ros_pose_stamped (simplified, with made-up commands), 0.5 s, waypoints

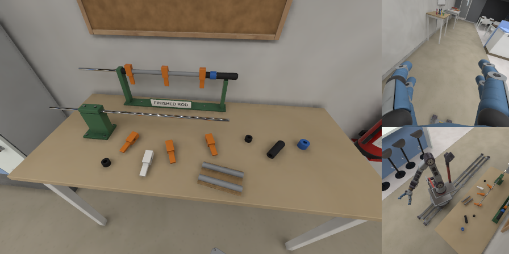R 392 -495 330, 49 -78 -38, -78 -59 22, 126, tips 18 -74 147, 18 74 147, -18 74 147, -18 -74 147. Base. Head 30 44. Camera 292 230 561, 63 35 -69, 49 -87 0
pose: {position: {x: 0.3918, y: -0.4948, z: 0.3301}, orientation: {x: 0.771, y: -0.314, z: 0.450, w: 0.324}}
gripper: {position: 0.1261}
thumb: {thumb_x: 0.0184, thumb_y: -0.0738, thumb_z: 0.1467}
index: {index_x: 0.0184, index_y: 0.0736, index_z: 0.1467}
middle: {middle_x: -0.0184, middle_y: 0.0736, middle_z: 0.1467}
ring: {ring_x: -0.0184, ring_y: -0.0736, ring_z: 0.1467}
base: {forward: 0.0000, left: 0.0000, turn_left: 0.000}
head: {pan: 0.515, tilt: 0.767}

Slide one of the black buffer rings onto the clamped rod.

pose: {position: {x: 0.4173, y: -0.4689, z: 0.3201}, orientation: {x: 0.786, y: -0.303, z: 0.459, w: 0.280}}
gripper: {position: 0.1089}
thumb: {thumb_x: 0.0184, thumb_y: -0.0608, thumb_z: 0.1468}
index: {index_x: 0.0184, index_y: 0.0611, index_z: 0.1470}
middle: {middle_x: -0.0184, middle_y: 0.0611, middle_z: 0.1470}
ring: {ring_x: -0.0184, ring_y: -0.0611, ring_z: 0.1470}
base: {forward: -0.0002, left: 0.0004, turn_left: 0.000}
